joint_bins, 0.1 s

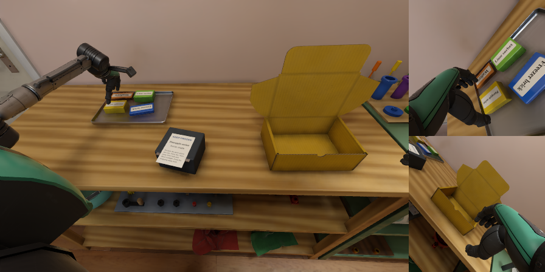R joints 57 92 -57 129 92 -28 -11, 452 -226 1031, 31 18 -94, 67 66 34, 55, tips 15 12 124, 21 82 125, 4 82 126, -13 82 122, -27 85 109. L joints 47 72 -39 69 44 -61 21, 512 673 943, -16 30 -94, -88 -48 -1, 80, tips 15 1 124, 21 -94 125, 4 -94 125, -13 -95 121, -27 -94 107. Torso joints 283. Base. Head 27 41. Camera 112 38 1339, 61 34 -71, 45 -89 -4

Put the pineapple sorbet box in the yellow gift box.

128 128 128 128 128 128 128 146 128 128 128 128 128 128 128 128 128 128 128 128 128 128 128 124 125 127 124 126 134 130 213 128 128 128 128 128 128 128 128 128 128 128 128 128 128 128 128 128 128 128 128 128
